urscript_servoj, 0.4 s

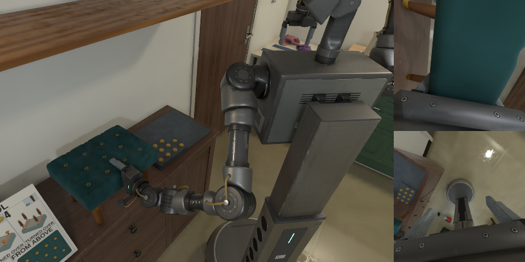R joints 159 8 -123 113 -40 55 -160, 381 -66 581, 0 0 -100, 0 -100 0, 110. L joints -56 4 49 100 11 22 135, 58 702 196, 71 70 -1, 2 0 100, 75. Torso joints 877. Base. Camera -652 525 970, 76 -14 -64, -14 -99 6
servoj([2.7774, 0.1454, -2.1389, 1.9780, -0.7052, 0.9586, -2.7897]) # right
rq_move(0) # right
servoj([-0.9756, 0.0734, 0.8575, 1.7411, 0.1986, 0.3924, 2.3595]) # left
rq_move(81) # left
set_torso([0.877])
set_base([0.000, 0.000, 0.0000])

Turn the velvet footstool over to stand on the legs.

servoj([2.7775, 0.1443, -2.1390, 1.9766, -0.7055, 0.9597, -2.7902]) # right
servoj([-0.9343, 0.0693, 0.8503, 1.6885, 0.2216, 0.4543, 2.3432]) # left
rq_move(105) # left
set_base([0.000, 0.000, -0.0004])
